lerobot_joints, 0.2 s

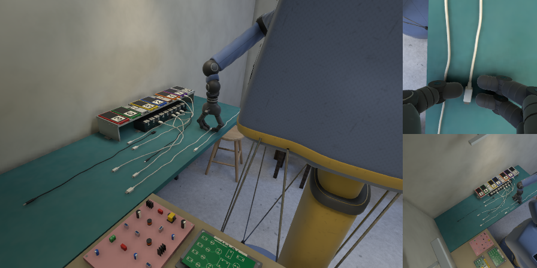R joints 77 62 -117 122 -60 -25 143, 485 -365 4, -1 0 -100, 100 3 -1, 19, tips 0 -22 159, 15 20 160, -15 20 160. Torso joints 849. Base. Camera -7 686 629, 40 -77 -49, -87 -49 5
{"j1.pos": 76.7, "j2.pos": 61.9, "j3.pos": -116.6, "j4.pos": 122.1, "j5.pos": -59.7, "j6.pos": -24.8, "j7.pos": 143.3, "grip.pos": 13, "thumb_x.pos": 0.0, "thumb_y.pos": -21.9, "thumb_z.pos": 158.8, "index_x.pos": 15.2, "index_y.pos": 20.0, "index_z.pos": 159.8, "middle_x.pos": -15.2, "middle_y.pos": 19.9, "middle_z.pos": 159.8, "t1.pos": 848.5, "forward.pos": 0.0, "left.pos": 0.0, "turn_left.pos": 0.0}

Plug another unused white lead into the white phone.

{"j1.pos": 76.5, "j2.pos": 61.9, "j3.pos": -116.5, "j4.pos": 122.0, "j5.pos": -59.3, "j6.pos": -25.0, "j7.pos": 143.1, "grip.pos": 13, "thumb_x.pos": 0.0, "thumb_y.pos": -21.7, "thumb_z.pos": 159.5, "index_x.pos": 15.2, "index_y.pos": 20.2, "index_z.pos": 160.0, "middle_x.pos": -15.2, "middle_y.pos": 19.8, "middle_z.pos": 159.9, "t1.pos": 848.6, "forward.pos": 0.1, "left.pos": 0.0, "turn_left.pos": 0.0}
